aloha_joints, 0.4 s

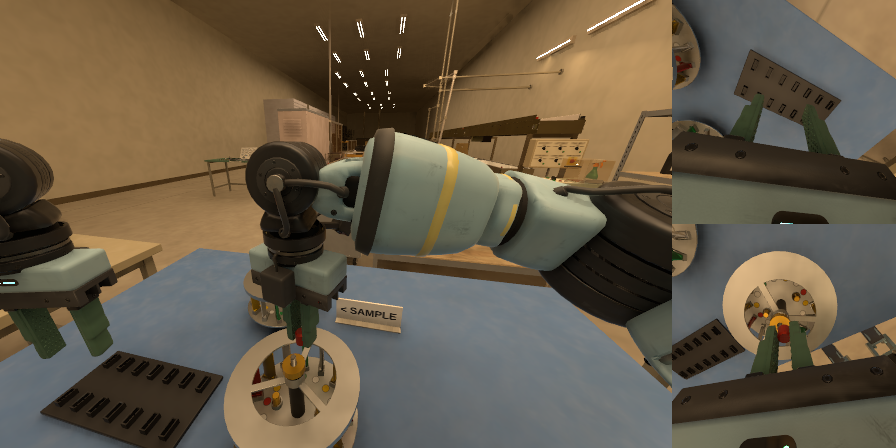R joints 142 7 -86 85 -70 98 -68, 463 32 190, -1 0 -100, -52 -86 1, 15. L joints 144 59 -86 108 -71 108 -127, 452 312 195, -1 0 -100, -1 100 0, 48. Torso joints 343. Base. Camera 228 -4 434, 94 -4 -35, -5 -100 0
[2.509, 1.037, -1.508, 1.891, -1.236, 1.888, -2.217, 0.44, 2.478, 0.120, -1.493, 1.484, -1.214, 1.717, -1.195, 0.13, 0.343, 0.000, 0.000, 0.000]

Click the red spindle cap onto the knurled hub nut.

[2.509, 1.038, -1.508, 1.891, -1.236, 1.887, -2.218, 0.44, 2.467, 0.090, -1.497, 1.482, -1.224, 1.698, -1.171, 0.00, 0.343, 0.000, 0.000, 0.000]
